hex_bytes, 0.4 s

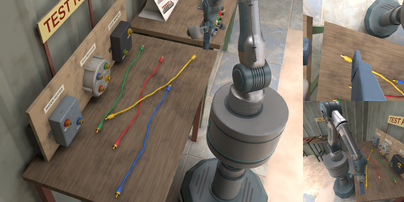R 292 1150 1485, 0 100 0, -34 0 -94, 90. Base. Camera 1259, 0 73 69, 100 0 0

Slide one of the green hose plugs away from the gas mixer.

8078079D2800800800000800800800
